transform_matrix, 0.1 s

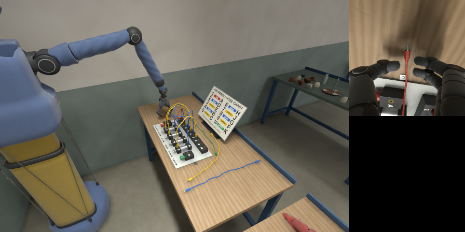R 88 -999 885, -1 0 -100, 10 -99 -1, 29, tips 0 -27 159, 15 25 160, -15 25 160. Base. Camera -1248 -524 1847, 76 -33 -57, -41 -91 -2
matrix: 0.995 0.100 -0.012 0.088 0.100 -0.995 0.005 -0.999 -0.011 -0.006 -1.000 0.885; gripper: 0.029; thumb: 0.000 -0.027 0.159; index: 0.015 0.025 0.160; middle: -0.015 0.025 0.160
base: 0.000 0.000 0.000

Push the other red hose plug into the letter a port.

matrix: 0.995 0.100 -0.012 0.093 0.100 -0.995 -0.001 -1.000 -0.012 0.000 -1.000 0.859; gripper: 0.030; thumb: 0.000 -0.028 0.159
